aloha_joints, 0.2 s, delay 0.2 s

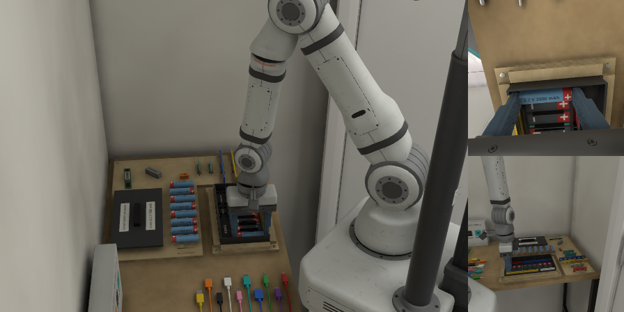R joints -15 30 143 0 7 -118, 366 81 32, 1 0 -100, 73 69 1, 64. Torso joints 526. Base. Camera -361 1096 1102, 50 -65 -56, -79 -61 0
[-0.259, 0.516, 2.498, -0.005, 0.118, -2.061, 0.58, 0.526, 0.000, 0.000, 0.000]

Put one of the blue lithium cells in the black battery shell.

[-0.266, 0.533, 2.490, -0.024, 0.116, -2.035, 0.50, 0.526, 0.000, 0.000, 0.000]
